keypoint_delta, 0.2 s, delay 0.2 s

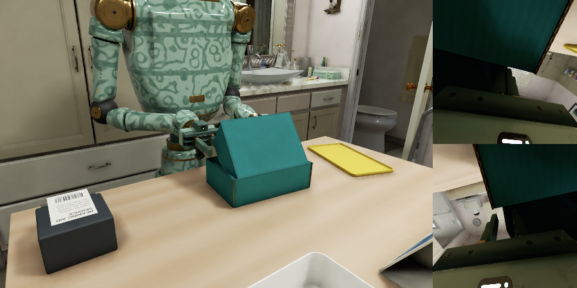R -2 261 703, 47 10 -88, 88 1 47, 30. L 196 261 780, 50 12 -86, 86 7 51, 2. Base. Camera 372, 0 33 94, 100 0 0

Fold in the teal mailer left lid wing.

R472494539501501499501501499 L500500500496499497504499502 B500500500
